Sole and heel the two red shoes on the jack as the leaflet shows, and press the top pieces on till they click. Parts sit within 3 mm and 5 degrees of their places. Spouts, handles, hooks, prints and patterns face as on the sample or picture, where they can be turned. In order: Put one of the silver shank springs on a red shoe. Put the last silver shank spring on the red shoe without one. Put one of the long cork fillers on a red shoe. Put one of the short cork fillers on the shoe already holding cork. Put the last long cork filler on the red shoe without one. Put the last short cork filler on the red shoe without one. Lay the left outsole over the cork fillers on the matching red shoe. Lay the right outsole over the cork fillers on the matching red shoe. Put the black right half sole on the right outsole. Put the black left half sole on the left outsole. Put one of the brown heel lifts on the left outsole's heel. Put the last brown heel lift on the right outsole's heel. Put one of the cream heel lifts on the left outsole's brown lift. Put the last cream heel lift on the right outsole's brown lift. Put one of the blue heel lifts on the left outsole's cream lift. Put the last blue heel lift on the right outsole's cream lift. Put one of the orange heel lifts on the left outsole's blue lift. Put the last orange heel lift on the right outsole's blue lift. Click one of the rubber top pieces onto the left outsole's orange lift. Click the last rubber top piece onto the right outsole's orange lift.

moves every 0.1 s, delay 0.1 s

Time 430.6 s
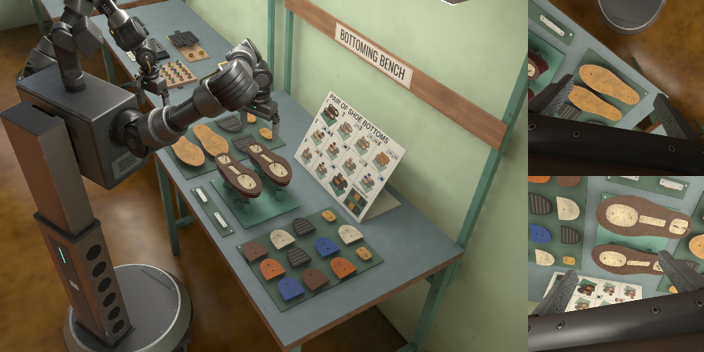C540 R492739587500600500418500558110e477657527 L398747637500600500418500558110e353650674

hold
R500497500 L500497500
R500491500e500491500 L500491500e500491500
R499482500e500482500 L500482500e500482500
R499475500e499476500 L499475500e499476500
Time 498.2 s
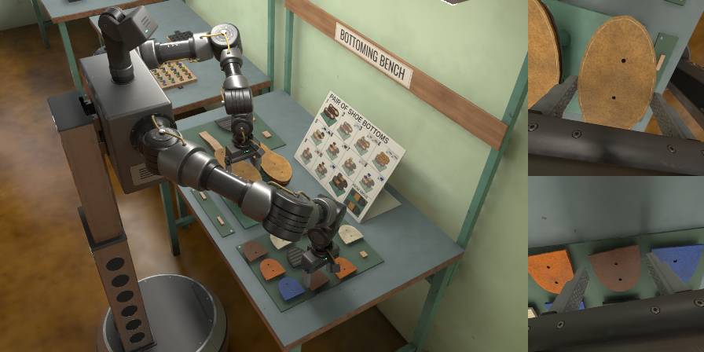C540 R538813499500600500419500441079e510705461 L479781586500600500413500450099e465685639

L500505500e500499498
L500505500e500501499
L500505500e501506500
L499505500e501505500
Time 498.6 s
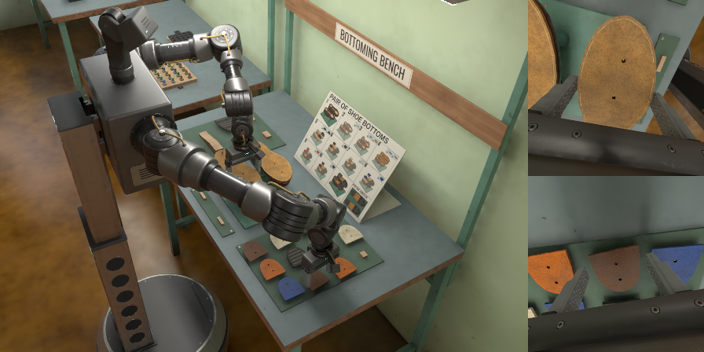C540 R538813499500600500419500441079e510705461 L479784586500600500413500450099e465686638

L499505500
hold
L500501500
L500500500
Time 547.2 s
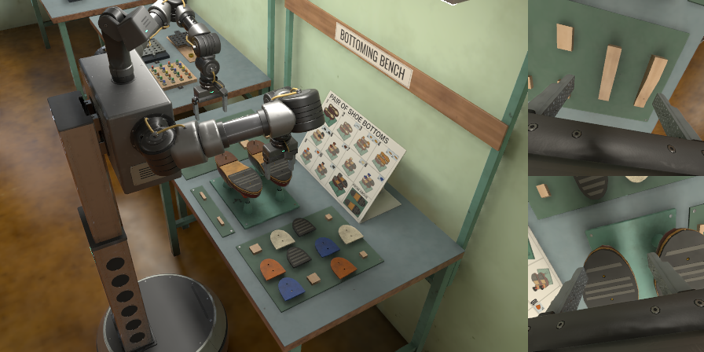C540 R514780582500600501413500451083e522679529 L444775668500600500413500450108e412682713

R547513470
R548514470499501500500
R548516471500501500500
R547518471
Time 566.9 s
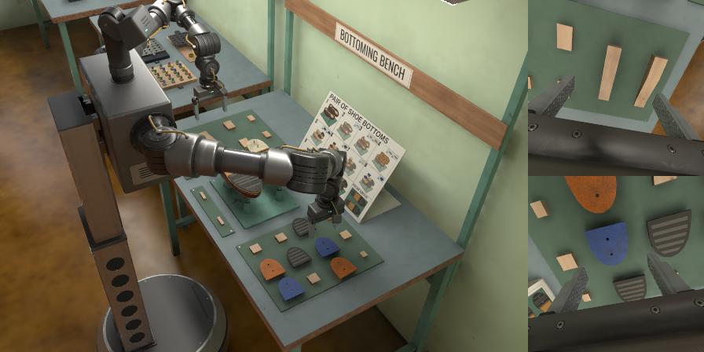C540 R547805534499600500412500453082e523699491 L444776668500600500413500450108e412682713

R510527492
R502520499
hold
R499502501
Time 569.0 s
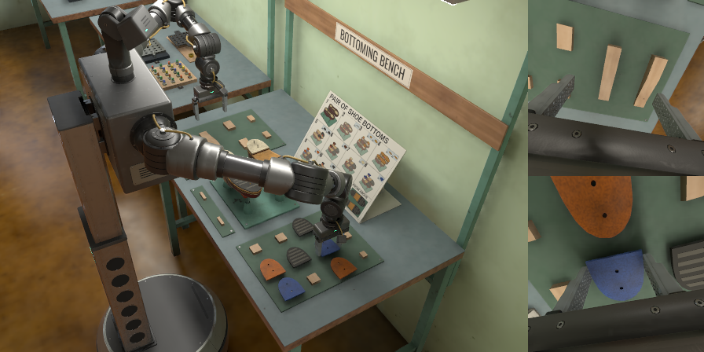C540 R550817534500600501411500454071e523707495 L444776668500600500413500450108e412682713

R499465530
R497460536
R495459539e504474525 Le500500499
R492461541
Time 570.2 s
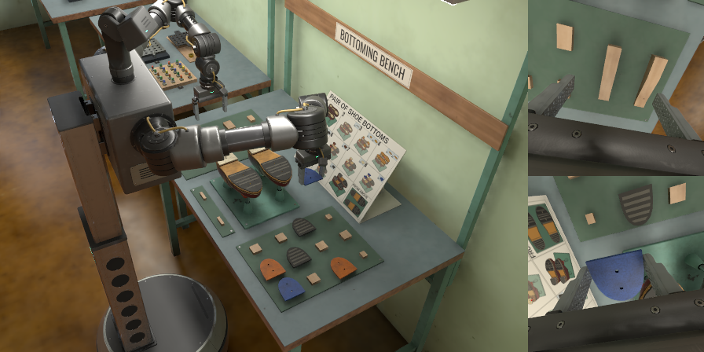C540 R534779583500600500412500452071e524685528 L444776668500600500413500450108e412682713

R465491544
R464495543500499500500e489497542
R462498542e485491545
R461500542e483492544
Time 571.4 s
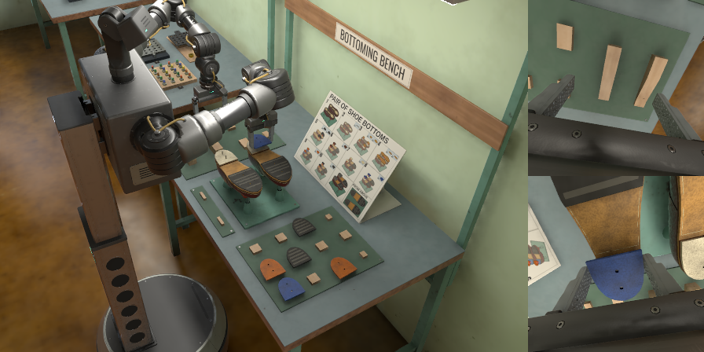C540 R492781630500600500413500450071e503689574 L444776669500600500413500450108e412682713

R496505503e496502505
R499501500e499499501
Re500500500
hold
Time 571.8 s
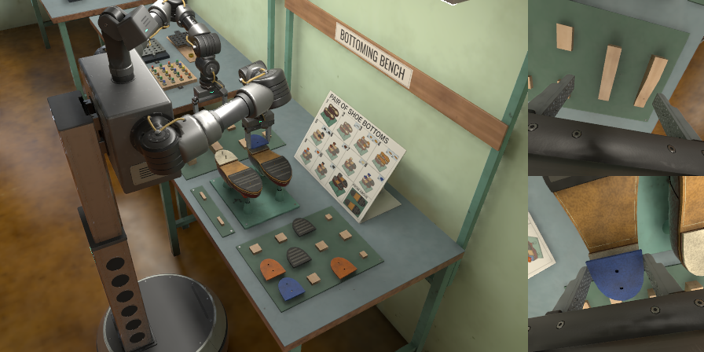C540 R491782631500600500413500450071e502689576 L444776668500600500413500450108e412682713

R500500500
hold
R501501499
R500502499
R500503500
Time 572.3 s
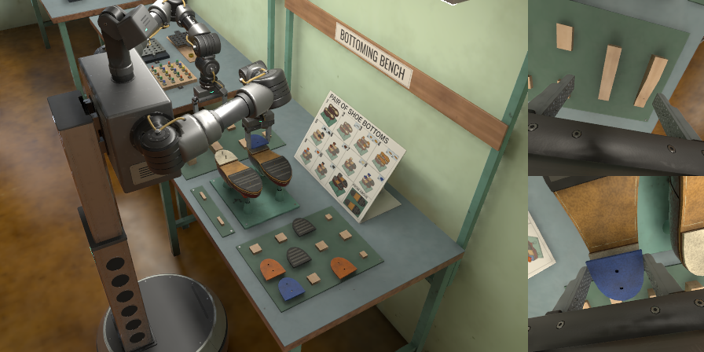C540 R491782631500600500413500450071e502690576 L444776668500600500413500450108e412682713

R500504500
R500505500
R500506500
R500505500
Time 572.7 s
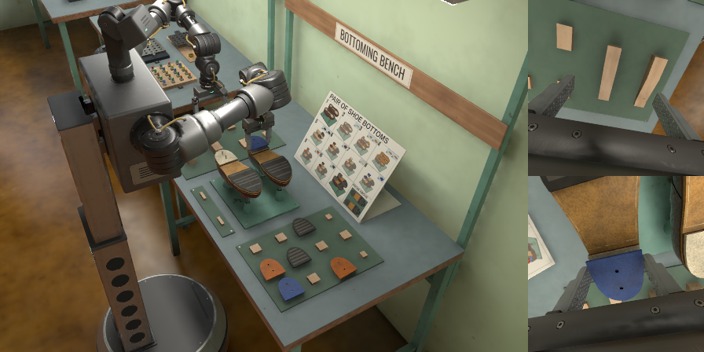C540 R491784631500600500413500450071e502691576 L444776668500600500413500450108e412682713

R500505499
R500505499
R500505500
R500503500
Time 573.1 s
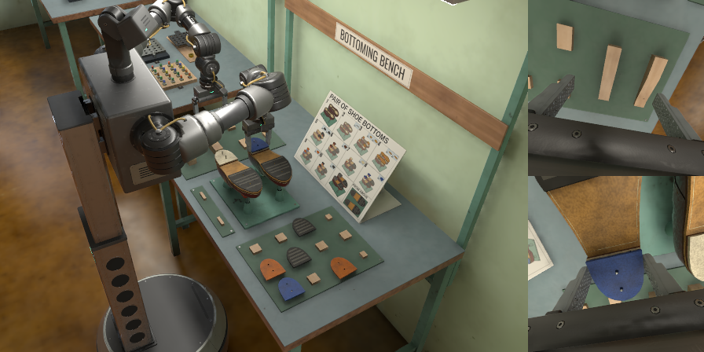C540 R491786631500600500413500450071e502693576 L444776668500600500413500450108e412682713

hold
hold
hold
R500501500500500500511
hold
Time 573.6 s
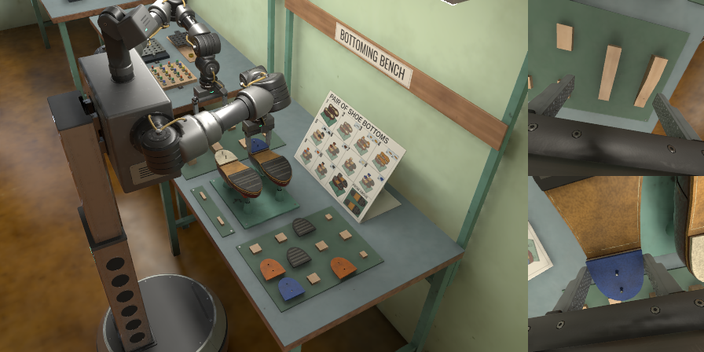C540 R491787631500600500413500450072e502693576 L444776668500600500413500450108e412682713

hold
hold
R500497499
R502488495
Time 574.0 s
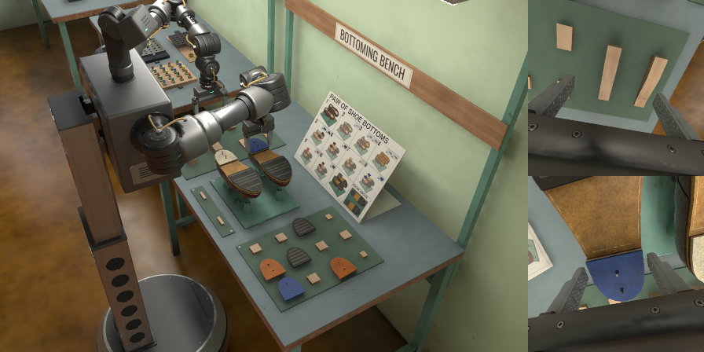C540 R491787631500600500413500450082e502693576 L444776668500600500413500450108e412682713

R505478488
R511472476
R516471464e522475465
R521474454e525475456
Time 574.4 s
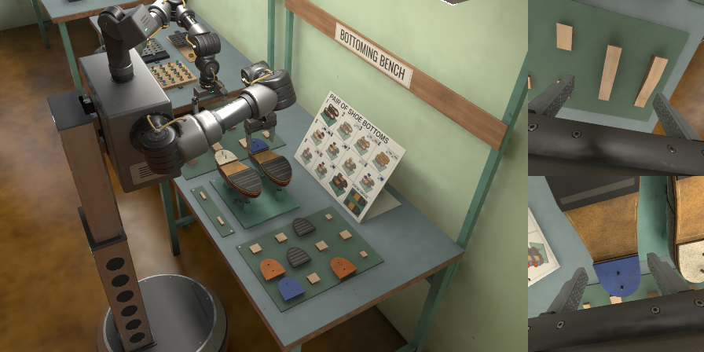C540 R495777622500600500413501451082e508685567 L444776669500600500413500450108e412682713

R521479450500501501500
R519488448
R516496446
R513503444
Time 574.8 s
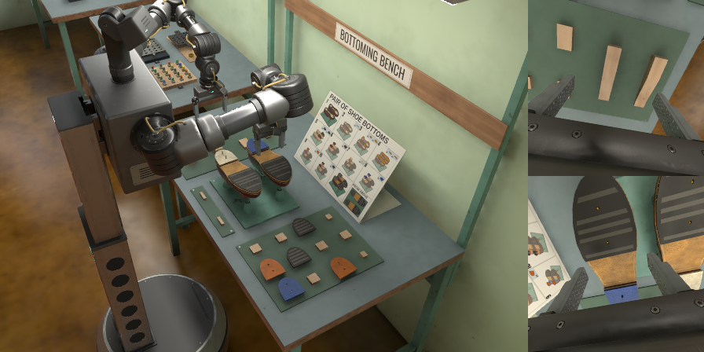C540 R503771602500600501413500451082e518680547 L444776668500600500413500450108e412682713

R512507444e516500448
R510511444
R510513444
R508515444
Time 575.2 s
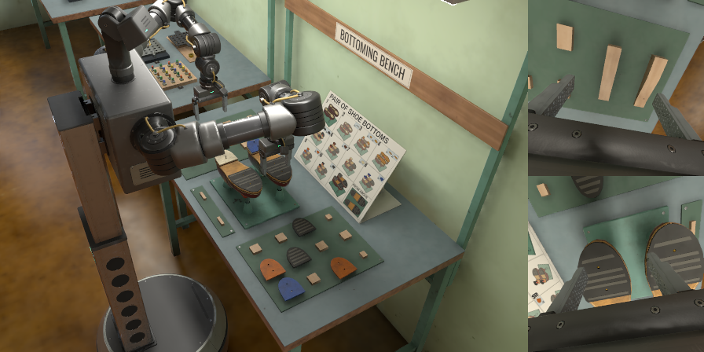C540 R507775579500600501413500451082e523681526 L444776668500600500413500450108e412682713

R508516445
R507517446
R507518446e499511447
R506518446e495512449
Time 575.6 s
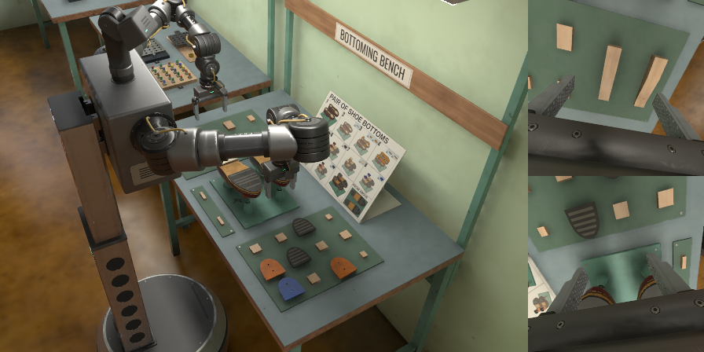C540 R510782557500600501413500451082e525687504 L444776668500600500413500450108e412682713

R506518446500501500500e492511446
R506520446
R506521446
R506522446
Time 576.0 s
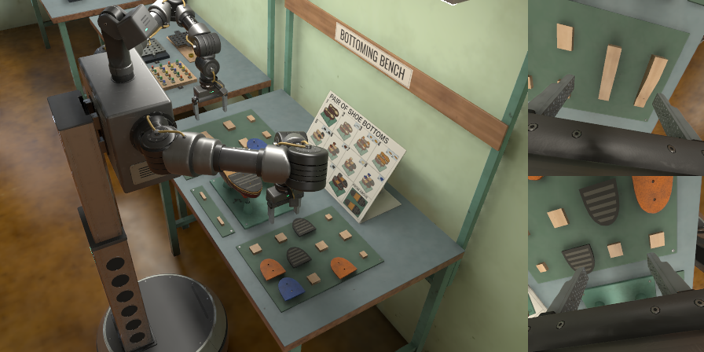C540 R513790535499600501412500452082e520692482 L444776668500600500413500450108e412682713

R506520447
R506521447
R506522447
R506523448
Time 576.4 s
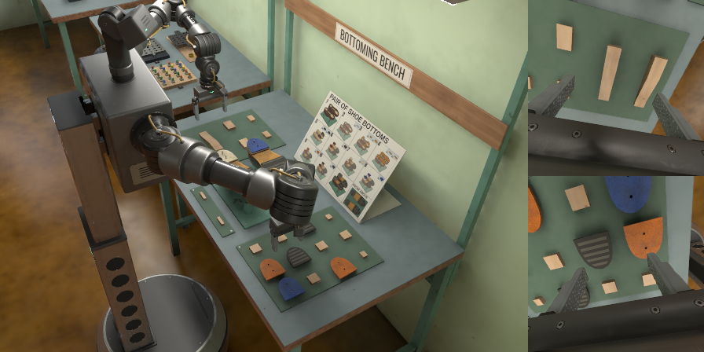C540 R515799514499600501412500452082e511698462 L444776668500600500413500450108e412682713

R505524449499501499500
R505524452
R505523459
R503520470500500500500
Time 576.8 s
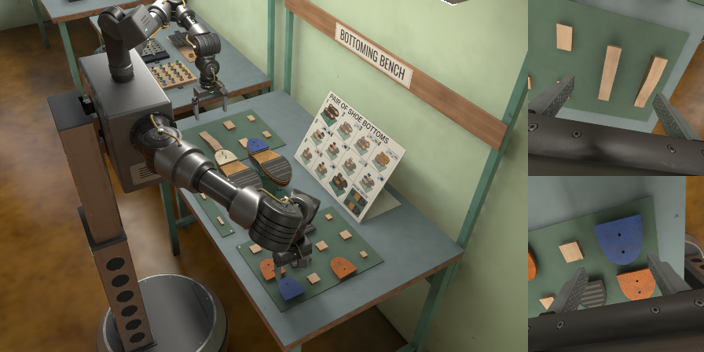C540 R518809495500600500412500453082e501702449 L444776668500600500413500450108e412682713

R502517481
R502510491
hold
hold
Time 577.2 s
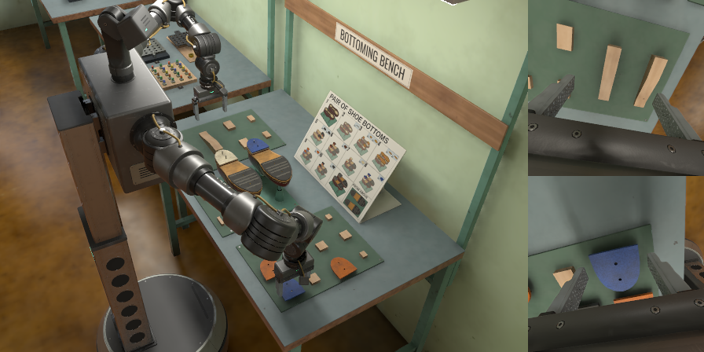C540 R518813490500600500412500453082e499704447 L444776668500600500413500450108e412682713

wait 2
R500506501
R500512501e502509503
R500514501e501511502
R500511501
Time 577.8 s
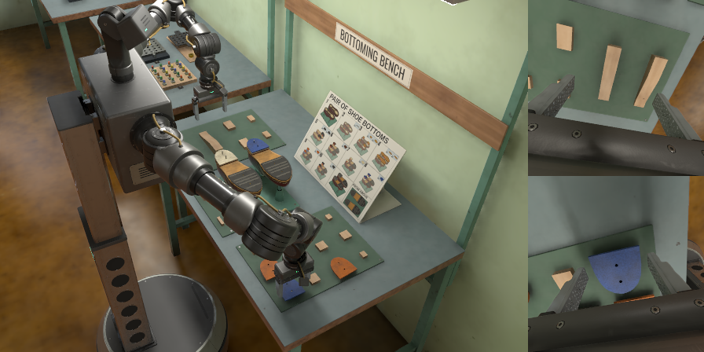C540 R518816490500600500412500453082e499707448 L444776668500600500413500450108e412682713

R500506500
hold
R499500500
hold
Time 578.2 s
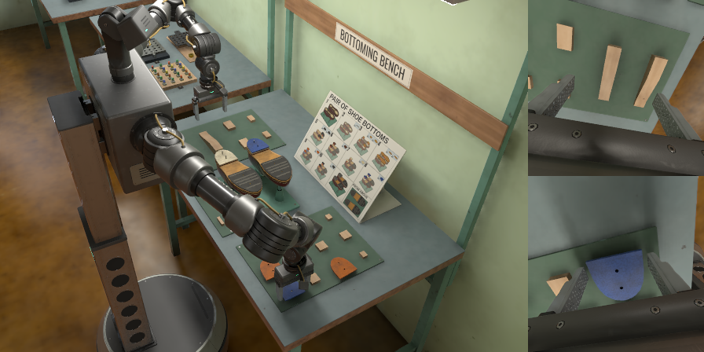C540 R518819490500600500412500453082e499708448 L444776668500600500413500450108e412682713

hold
R500500500500500500487
hold
hold
hold
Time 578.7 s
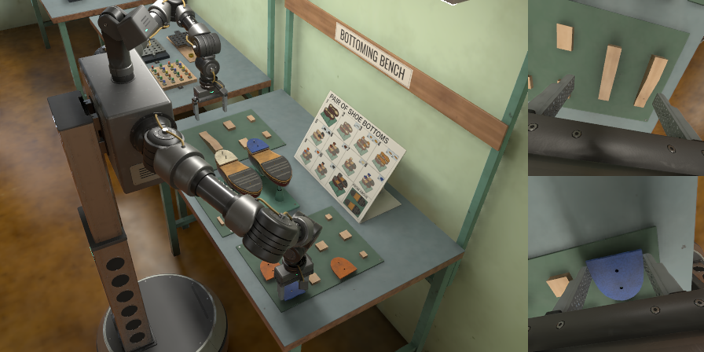C540 R518819490500600500412500453071e499708448 L444776668500600500413500450108e412682713

R498495504
R495486512500500500497
R490475521
R487465530
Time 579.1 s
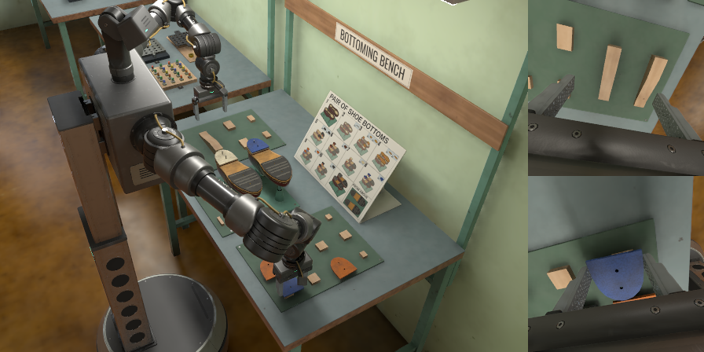C540 R516814494500600500412500453071e500706449 L444776668500600500413500450108e412682713

R484460536
R483460540
R481463541
R481465543e526486534
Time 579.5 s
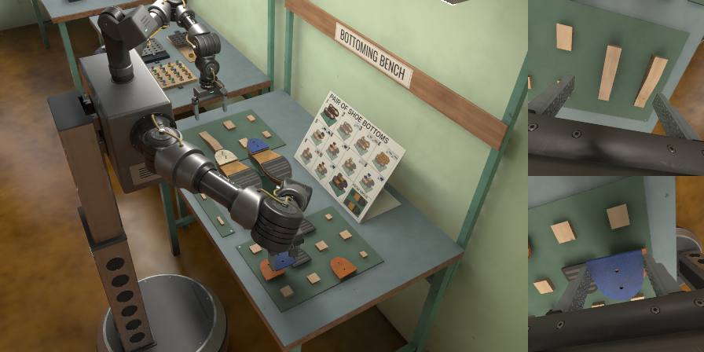C540 R509798509500600500412500453071e506702455 L444776668500600500413500450108e412682713

R480467545500499501500e529483542
R479470547e530477551 Le500501500
R478473548e529473559
R478476549e526472565
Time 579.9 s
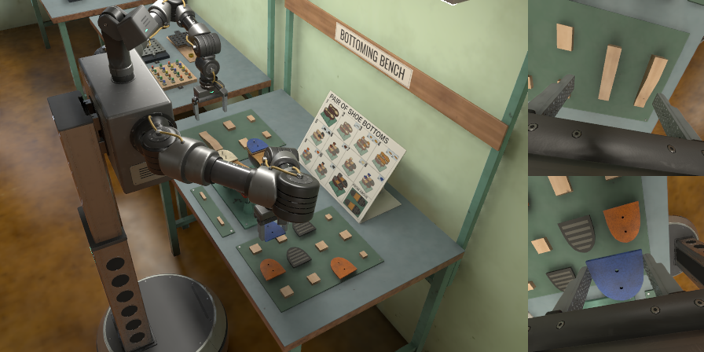C540 R501786528500600500412500452071e517693475 L444776668500600500413500450108e412682713

R477479551e521470573
R476483551e515472575
R476487552e509479575
R476490553501499500500e503486573
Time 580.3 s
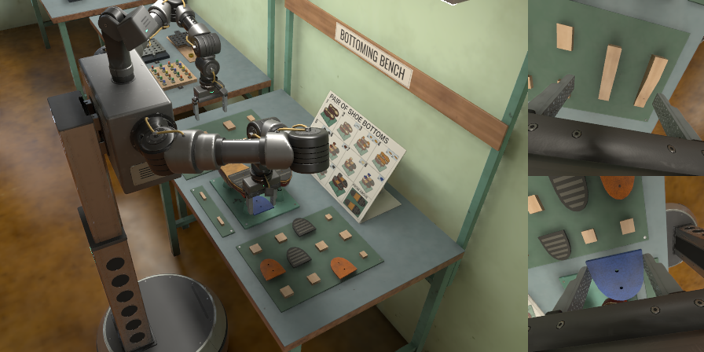C540 R492778548500600500412500452071e524682505 L444776668500600500413500450108e412682713

R476493553
R476495553
R476497553
R476499554
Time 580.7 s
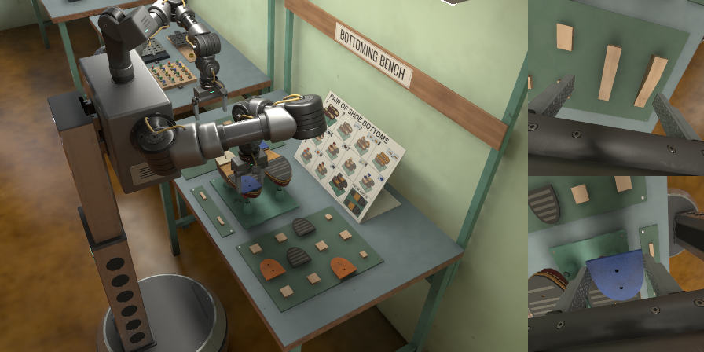C540 R482776570500600500413500451071e522680533 L444776668500600500413500450108e412682713

R475501554e482499560
R475502553
R476502554
R476503553500499500500
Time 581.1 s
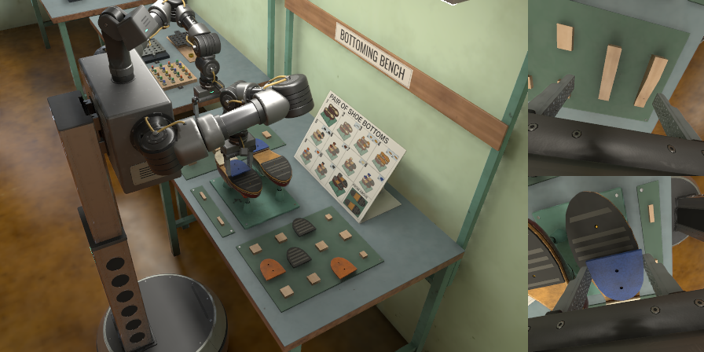C540 R472777592500600500413500451071e513680556 L444776668500600500413500450108e412682713

R477505551
R479507546
R483510538e477508532
R488511527
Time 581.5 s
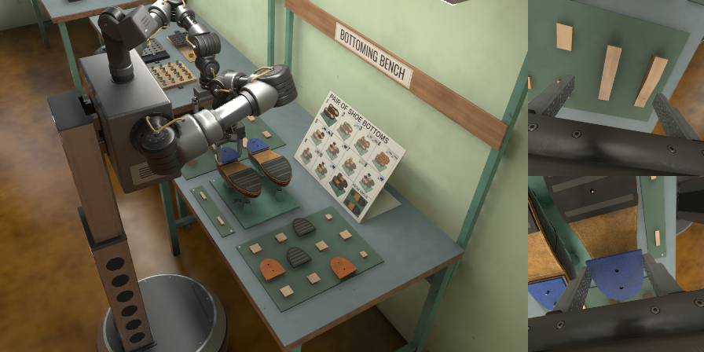C540 R464780610500600500413500450071e503684573 L444776669500600500413500450108e412682713

R493510516
hold
R500501501
hold
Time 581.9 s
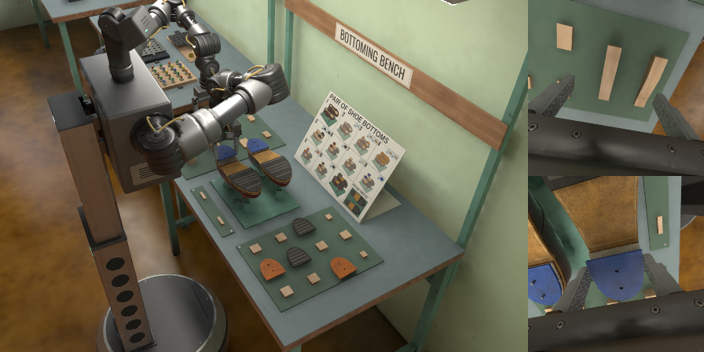C540 R462782614500600500413500450071e500686576 L444776668500600500413500450108e412682713

hold
hold
R500501500
R500502499
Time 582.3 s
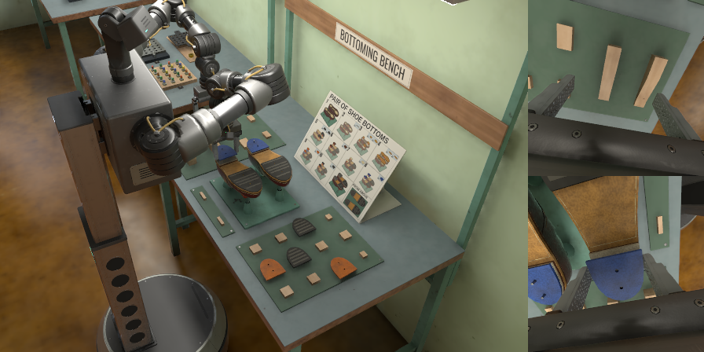C540 R462782615500600500413500450071e501686576 L444776668500600500413500450108e412682713

R500504499
R499504499
R499505500
R500505500
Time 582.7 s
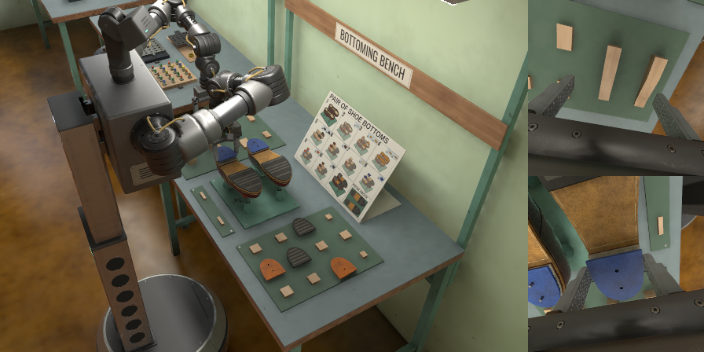C540 R462784614500600500413500450071e501687577 L444776668500600500413500450108e412682713

R500505500
R500505500
R500505500
R500504499
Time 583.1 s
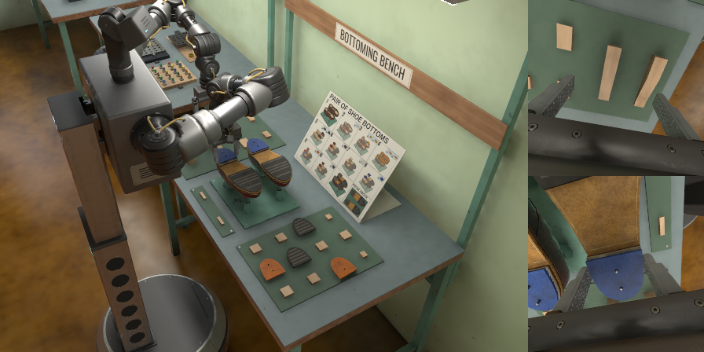C540 R462786614500600500413500450071e500689577 L444776668500600500413500450108e412682713

R500503499
R500501500
hold
hold
R500500500500500500510
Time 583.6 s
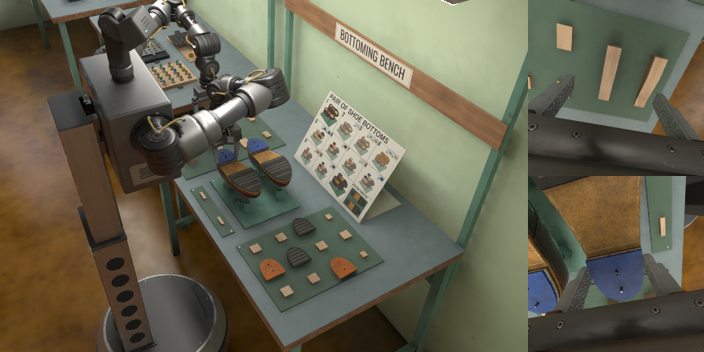C540 R462787614500600500413500450071e501689577 L444776668500600500413500450108e412682713

hold
hold
hold
R500493500
R500482500
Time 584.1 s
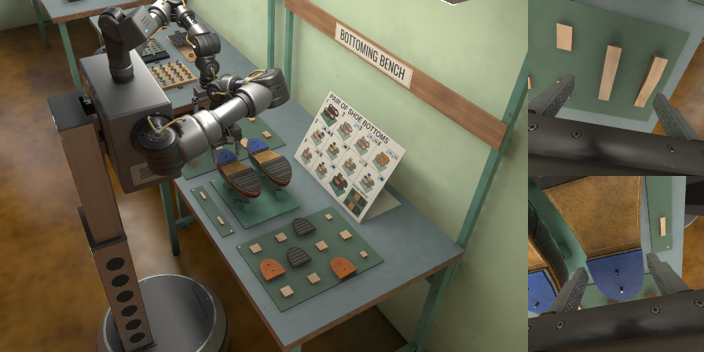C540 R462787614500600500413500450081e501689577 L444776668500600500413500450108e412682713

R507474492
R519474478
R532481466
R539489460e529486454
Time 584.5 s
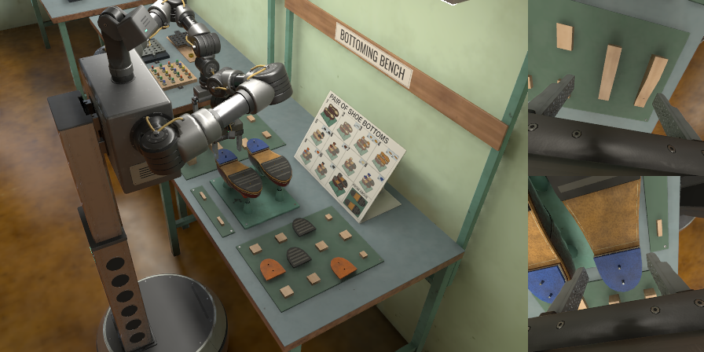C540 R466777609500600500413500450081e507681568 L444776669500600500413500450108e412682713

R540495458500499500500e527490452
R541497458e526493448
R539498458e523498447
R540499458e520498445
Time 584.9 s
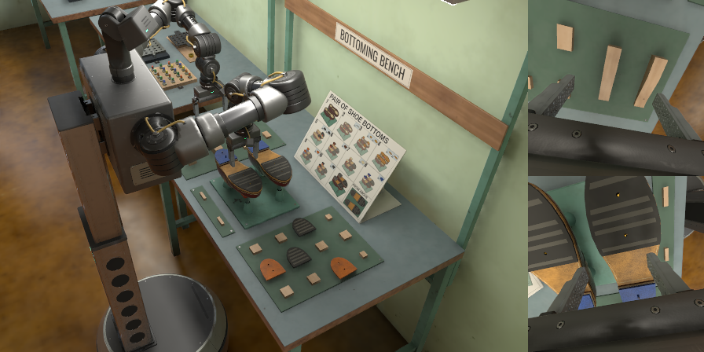C540 R483775593500600501414501449081e517679547 L444776668500600500413500451108e412682713

R540501457500499500500e516499444
R541503457e513501443
R540505458e510503444
R540507458499500500500e507505446
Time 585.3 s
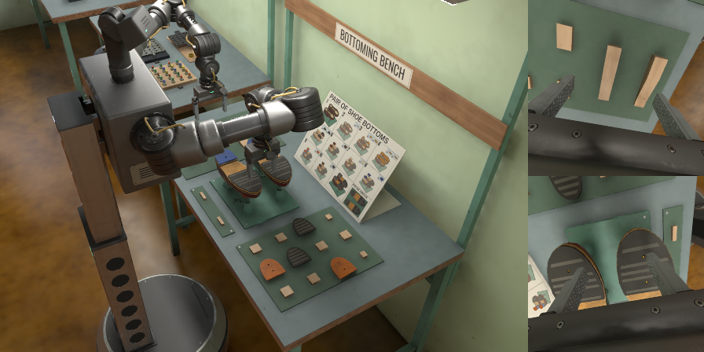C540 R499776576500600501414500449081e523679524 L444776668500600500413500450108e412682713

R539510459499499500500e504507449
R538512460e501508453
R539514460
R539515459
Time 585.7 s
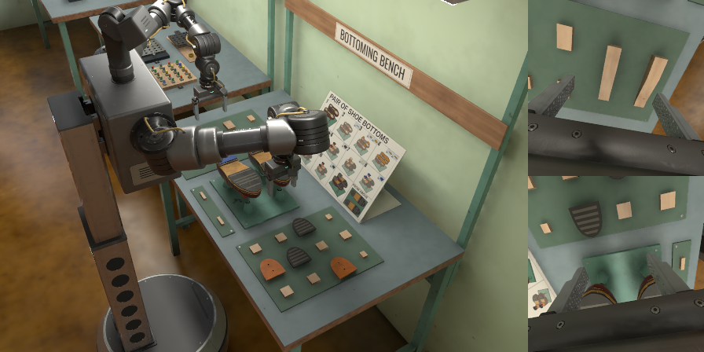C540 R515780559500600500415500448081e524682504 L444776668500600500413500450108e412682713

R538517460500499500500
R538519460
R537520461e495510472
R537522461e495511476
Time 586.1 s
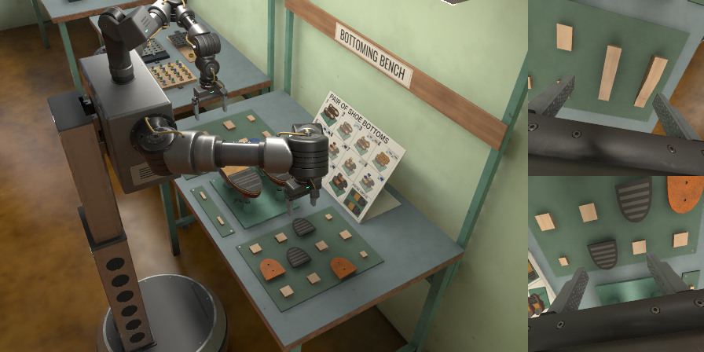C540 R530787543499600500415499447081e522688490 L444775668500600500413500450108e412682713

R536523462500499499500e495519477
R536525462e495524479
R536525462e496520484
R535527463e499517492
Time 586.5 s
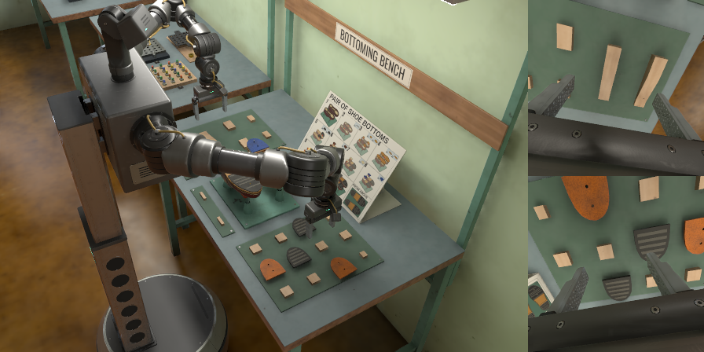C540 R545797528499600500416499446081e520695482 L444776668500600500413500450108e412683713

R534526466500499499500e500516498
R530528469e500523500
R524526476e501524503
R516522483
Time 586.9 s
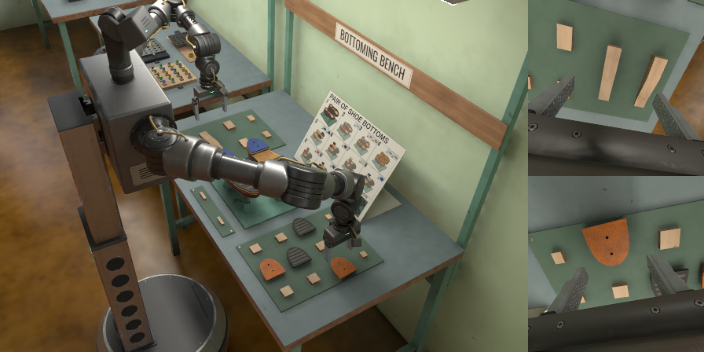C540 R558808514499600500416500445081e520704482 L444776668500600500413500450108e412682713

R509515492
R503507497
hold
hold
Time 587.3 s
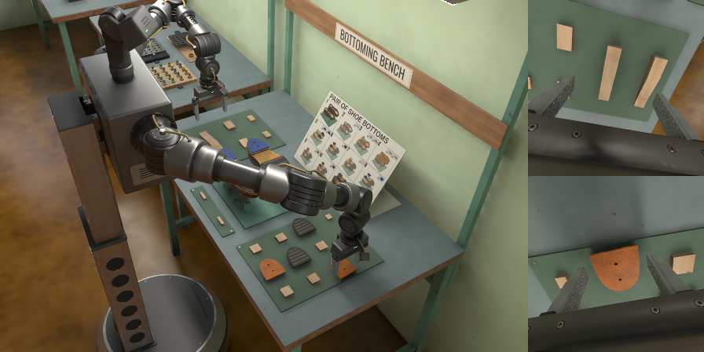C540 R561813511500600500416500445081e520706483 L444776668500600500413500450108e412682713

hold
R501507501
R501513502
R500515502
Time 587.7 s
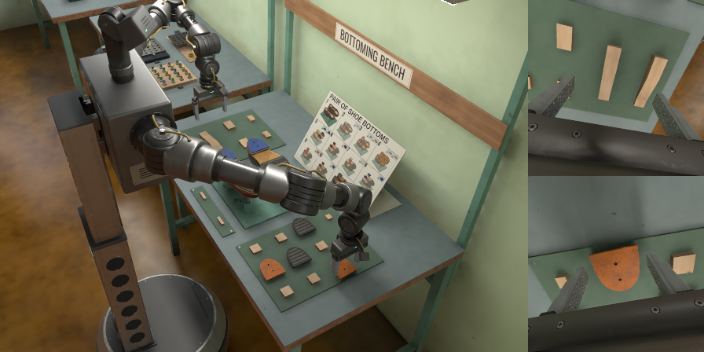C540 R562815511500600500416500446081e520708484 L444776668500600500413500450108e412682713

R499511501
R500506500
hold
hold
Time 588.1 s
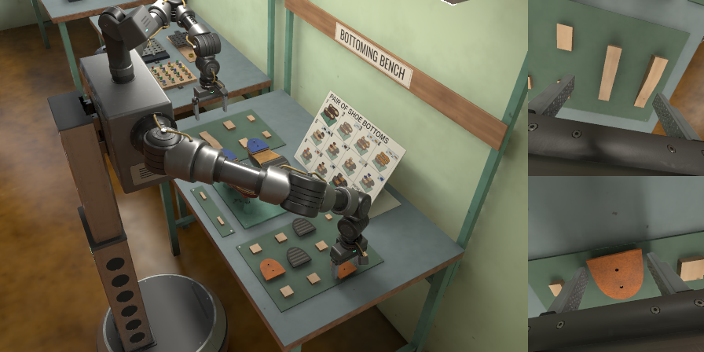C540 R562819511500600500416500445081e521710485 L444776668500600500413500450108e412682713

hold
R499500500500500500487
hold
hold
hold
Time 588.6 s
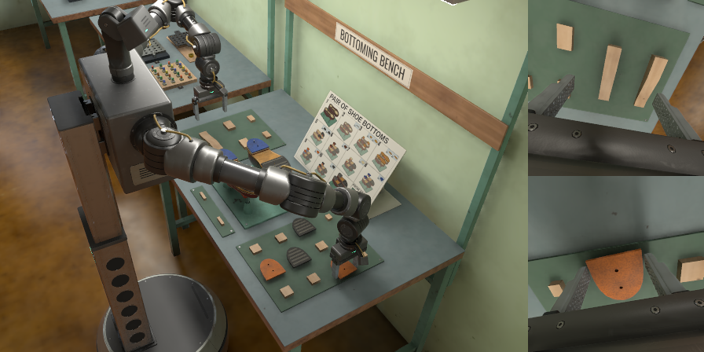C540 R561819511500600500416500445070e520710485 L444776668500600500413500450108e412682713

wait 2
R498496505500500500497
R494489515
R489480527
R484473537
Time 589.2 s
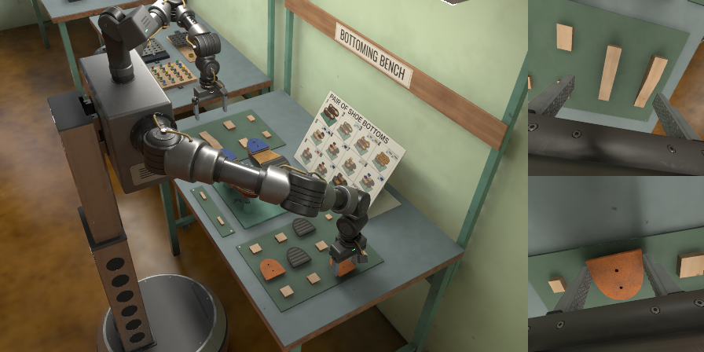C540 R560816515500600500416500445070e521708485 L444776668500600500413500450108e412682713

R481468544
R479467545500501500500
R479468545e506480518
R478469546
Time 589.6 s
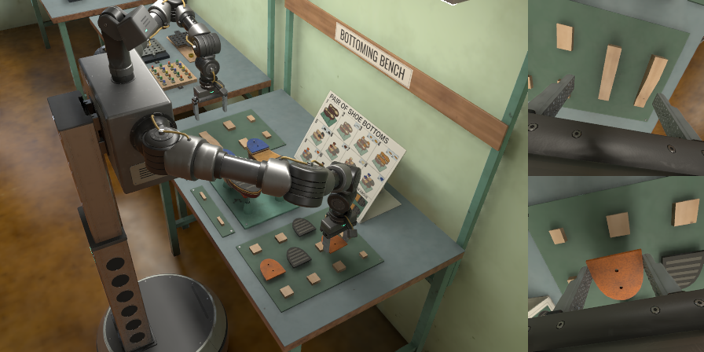C540 R552804532500600500416501446070e523701490 L444776668500600500413500450108e412682713

R478470547500501501500
R478471547
R477471548
R476473547
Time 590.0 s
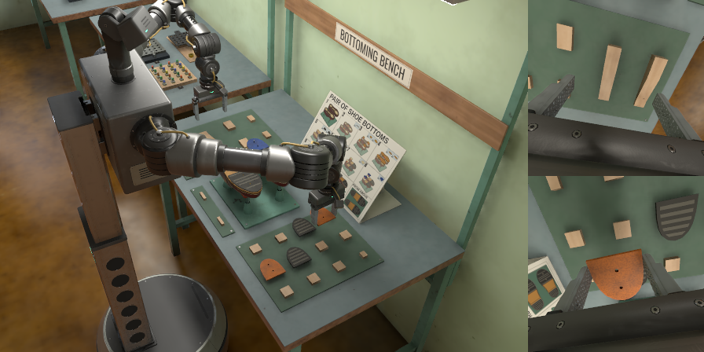C540 R543791551500600500415500447070e525695501 L444776668500600500413500450108e412682713

R475474548500501500500e502483538
R475476548e500478542
R473477549e498477544
R473479548e496482544
